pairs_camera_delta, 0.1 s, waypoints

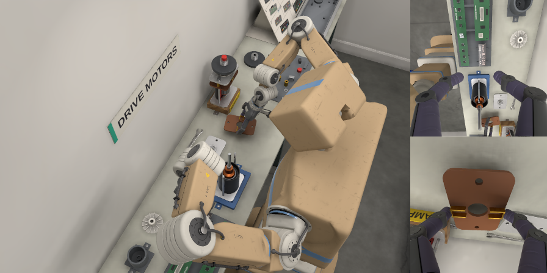R 152 -56 1640, -32 45 83, -24 81 -53, 77, tips 0 -49 146, 0 45 147. L -29 202 1157, 4 56 83, -90 -34 27, 46, tips 0 31 146, 0 -31 146. Base. Camera 1388, -4 -56 -83

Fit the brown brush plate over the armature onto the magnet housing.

R: position x=-26 y=-11 z=-168 rotation rx=-1.4 ry=-19.1 rz=-28.5 grip=-14 thumb thumb_x=+0 thumb_y=+19 thumb_z=-2 index index_x=+0 index_y=-26 index_z=-4 | L: position x=+1 y=+1 z=+0 rotation rx=+0.9 ry=+0.3 rz=-0.2 grip=+1 index index_x=+0 index_y=+0 index_z=+0 | base forward=+0 left=+1 turn_left=+0.0
